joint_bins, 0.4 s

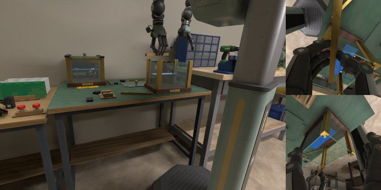R joints 122 64 -123 123 -70 24 -61, 405 -262 1075, -14 27 -95, -87 -50 -2, 126, tips 0 -76 145, 23 74 147, 0 74 147, -23 74 147. L joints 106 18 -107 124 -69 8 17, 363 32 1026, -6 -3 -100, 100 3 -6, 7, tips 0 13 144, 23 -12 146, 0 -12 146, -23 -12 146. Torso joints 825. Base. Camera -238 667 1027, 72 -63 -29, -65 -76 3

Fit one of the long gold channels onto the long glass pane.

129 128 128 128 128 129 128 255 128 128 128 128 128 128 128 128 128 128 128 128 127 78 138 117 134 131 115 0 128 128 128 128 128 128 128 128 128 128 128 128 127 128 128 128
